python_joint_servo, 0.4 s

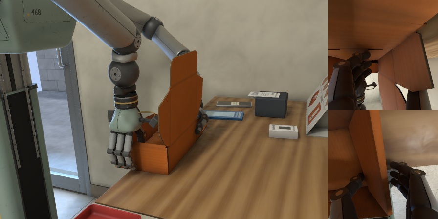R joints 92 22 -123 110 -59 -9 -90, 421 -102 787, 0 -1 -100, -9 -100 1, 59, tips 0 -53 144, 23 24 147, 0 23 146, -23 24 147. L joints 47 55 -81 96 -25 16 -55, 514 109 800, 21 -81 -55, 98 16 13, 47, tips 0 29 145, 23 -38 146, 0 -36 146, -23 -36 146. Torso joints 737. Base. Camera 793 -760 1135, -36 89 -28, 93 37 -5
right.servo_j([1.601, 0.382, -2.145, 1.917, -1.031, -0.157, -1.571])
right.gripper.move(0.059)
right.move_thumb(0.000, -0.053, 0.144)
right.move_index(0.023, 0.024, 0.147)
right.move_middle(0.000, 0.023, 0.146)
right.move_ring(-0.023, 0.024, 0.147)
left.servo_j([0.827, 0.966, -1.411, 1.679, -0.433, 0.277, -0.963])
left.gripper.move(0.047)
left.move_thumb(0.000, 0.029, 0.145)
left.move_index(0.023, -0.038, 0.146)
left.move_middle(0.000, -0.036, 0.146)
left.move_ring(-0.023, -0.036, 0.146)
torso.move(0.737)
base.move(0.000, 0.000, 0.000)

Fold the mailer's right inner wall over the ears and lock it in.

right.servo_j([1.599, 0.374, -2.143, 1.907, -1.033, -0.151, -1.571])
right.gripper.move(0.050)
right.move_thumb(0.000, -0.052, 0.145)
right.move_index(0.023, 0.014, 0.147)
right.move_middle(0.000, 0.016, 0.146)
right.move_ring(-0.023, 0.016, 0.147)
left.servo_j([0.805, 0.956, -1.424, 1.665, -0.410, 0.264, -0.994])
left.gripper.move(0.032)
left.move_thumb(0.000, 0.023, 0.144)
left.move_index(0.023, -0.043, 0.148)
left.move_middle(0.000, -0.036, 0.147)
left.move_ring(-0.023, -0.036, 0.147)
torso.move(0.736)
